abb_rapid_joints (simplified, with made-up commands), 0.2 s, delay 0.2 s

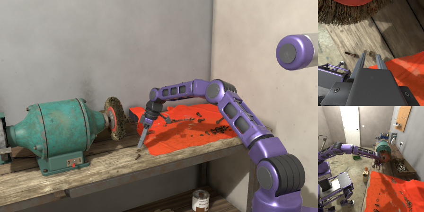R joints 52 57 28 55 -6 60 -45, 602 -386 918, 32 14 -94, 17 -98 -9, 34. Torso joints 75. Camera 110 913 1532, 28 -91 -30, -96 -29 -1
MoveAbsJ [52.2,57.4,27.6,55.4,-5.7,60.4,-45.3], v10, fine, tool0;
g_MoveTo 33.6;
Set_torso [74.9];

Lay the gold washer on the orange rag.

MoveAbsJ [51.2,59.1,27.3,53.7,-5.9,60.2,-45.1], v80, fine, tool0;
